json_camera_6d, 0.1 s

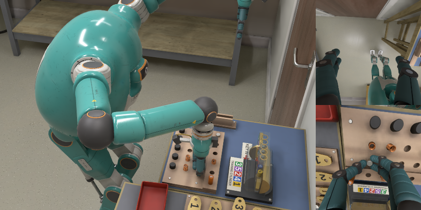R 124 194 1248, 0 77 63, 7 -63 77, 7, tips 0 -12 145, 12 12 146, -12 12 147. L 312 -300 1541, 0 76 65, -22 63 -74, 126, tips 0 75 145, 12 -74 147, -12 -74 147. Base. Camera 974, 0 -76 -65
{"right": {"position": [0.124, 0.194, 1.248], "rotation": [-0.997, -0.048, 0.057, 0.074, -0.632, 0.771], "gripper": 0.007, "thumb": [0.000, -0.012, 0.145], "index": [0.012, 0.012, 0.146], "middle": [-0.012, 0.012, 0.147]}, "left": {"position": [0.312, -0.300, 1.541], "rotation": [0.975, 0.146, -0.166, -0.221, 0.632, -0.743], "gripper": 0.126, "thumb": [0.000, 0.075, 0.145], "index": [0.012, -0.074, 0.147], "middle": [-0.012, -0.074, 0.147]}, "base": [0.000, 0.000, 0.000]}

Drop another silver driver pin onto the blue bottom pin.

{"right": {"position": [0.124, 0.196, 1.248], "rotation": [-0.997, -0.048, 0.057, 0.075, -0.631, 0.772], "gripper": 0.002, "thumb": [0.000, -0.009, 0.145], "index": [0.012, 0.009, 0.146], "middle": [-0.012, 0.012, 0.147]}, "left": {"position": [0.312, -0.299, 1.541], "rotation": [0.975, 0.146, -0.166, -0.221, 0.632, -0.743], "gripper": 0.126, "thumb": [0.000, 0.075, 0.145], "index": [0.012, -0.074, 0.147], "middle": [-0.012, -0.074, 0.147]}, "base": [0.000, 0.000, 0.000]}
